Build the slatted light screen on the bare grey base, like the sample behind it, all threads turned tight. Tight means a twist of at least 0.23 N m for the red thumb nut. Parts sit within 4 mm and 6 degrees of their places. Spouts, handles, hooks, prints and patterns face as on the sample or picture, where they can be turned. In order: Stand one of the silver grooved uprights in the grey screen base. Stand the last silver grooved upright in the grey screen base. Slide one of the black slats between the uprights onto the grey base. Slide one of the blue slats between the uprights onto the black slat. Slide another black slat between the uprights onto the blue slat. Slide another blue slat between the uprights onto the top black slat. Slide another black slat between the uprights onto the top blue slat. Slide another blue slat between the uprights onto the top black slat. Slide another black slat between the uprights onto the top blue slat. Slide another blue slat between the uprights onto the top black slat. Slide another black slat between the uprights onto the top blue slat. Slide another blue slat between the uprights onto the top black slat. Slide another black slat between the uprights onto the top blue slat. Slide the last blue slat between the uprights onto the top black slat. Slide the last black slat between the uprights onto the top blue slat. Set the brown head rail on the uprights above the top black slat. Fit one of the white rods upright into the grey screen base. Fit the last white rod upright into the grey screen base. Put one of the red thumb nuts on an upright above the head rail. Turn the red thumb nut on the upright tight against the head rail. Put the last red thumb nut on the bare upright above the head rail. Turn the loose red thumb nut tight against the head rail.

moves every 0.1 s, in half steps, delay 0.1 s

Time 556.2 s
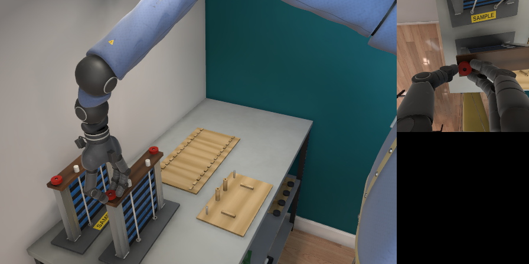C531 R429657432500600500565500576021t500480676i515525678m485521678e510512481

R500496500502608500500
R500496502502608500500
R500496502502606500500e498546521
R502496502502604500500
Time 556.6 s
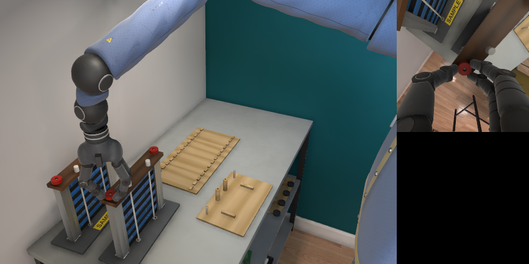C531 R429657433500600500600500506021t500480677i515524678m485521678e510522489

R502496502500602500500
R504496499500602500500e499544518
R504496499502602500500
R506496499502602498500t500508497i500495498
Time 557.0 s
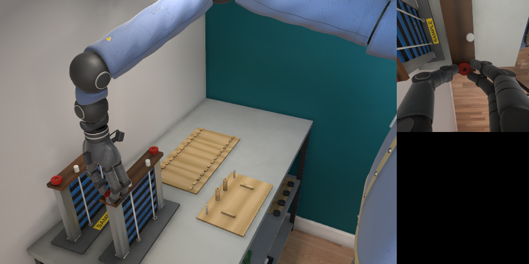C531 R429657433500600500577500436021t500479677i515524678m485521677e510530494

R506496497500602498500e501542514
R506496497500582500500
R505496495500542500500
R505496495500512500500
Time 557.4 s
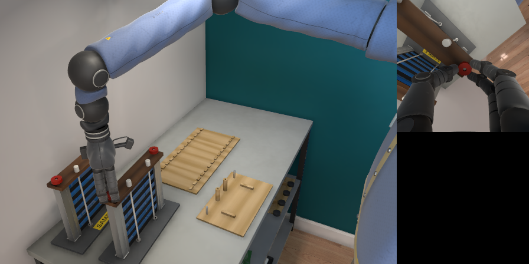C531 R429657434500600500522500402020t500480676i515524678m485521677e511538497

hold
hold
R505496495500538498500
R505496495500580498500e496528501
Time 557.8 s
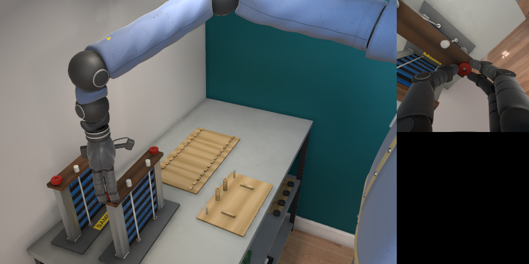C531 R430657434500600500517500401020t500480676i515524678m485521677e511538497

R505496493500596500500
R505494493500598500500
R505494493500586500500
R504496491500550500500
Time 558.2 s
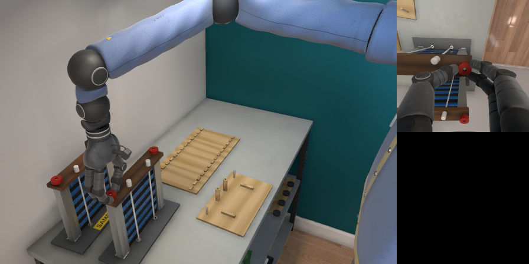C531 R430657434500600500449500414021t500480676i515524678m485521678e512545499

R502496491
R502494491500502500500
hold
hold
R502494491500540500500e497508496
